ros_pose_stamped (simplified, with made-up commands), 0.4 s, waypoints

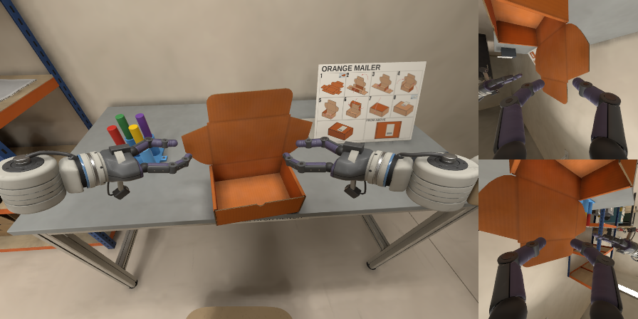R 435 -131 1001, 63 71 -31, -75 66 0, 40, tips 0 -28 146, 0 28 147. L 434 137 1002, 64 -70 -32, 73 68 0, 46, tips 0 32 146, 0 -31 146. Base. Head 0 45. Camera 109 -2 1299, 71 0 -71, 0 -100 0
right_pose: {position: {x: 0.4351, y: -0.1313, z: 1.0014}, orientation: {x: -0.333, y: 0.738, z: 0.239, w: 0.536}}
right_gripper: {position: 0.0397}
right_thumb: {thumb_x: 0.0000, thumb_y: -0.0284, thumb_z: 0.1459}
right_index: {index_x: 0.0000, index_y: 0.0279, index_z: 0.1466}
left_pose: {position: {x: 0.4343, y: 0.1371, z: 1.0021}, orientation: {x: 0.326, y: 0.743, z: -0.233, w: 0.536}}
left_gripper: {position: 0.0461}
left_thumb: {thumb_x: 0.0000, thumb_y: 0.0320, thumb_z: 0.1463}
left_index: {index_x: 0.0000, index_y: -0.0307, index_z: 0.1463}
base: {forward: 0.0000, left: 0.0000, turn_left: 0.000}
head: {pan: -0.001, tilt: 0.784}

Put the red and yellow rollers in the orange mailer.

right_pose: {position: {x: 0.4351, y: -0.1300, z: 1.0014}, orientation: {x: -0.332, y: 0.739, z: 0.238, w: 0.536}}
right_gripper: {position: 0.0395}
right_thumb: {thumb_x: 0.0000, thumb_y: -0.0286, thumb_z: 0.1458}
right_index: {index_x: 0.0000, index_y: 0.0280, index_z: 0.1467}
left_pose: {position: {x: 0.4341, y: 0.1384, z: 1.0019}, orientation: {x: 0.326, y: 0.743, z: -0.234, w: 0.536}}
left_thumb: {thumb_x: 0.0000, thumb_y: 0.0323, thumb_z: 0.1463}
left_index: {index_x: 0.0000, index_y: -0.0303, index_z: 0.1463}
base: {forward: -0.0529, left: 0.0856, turn_left: -0.074}
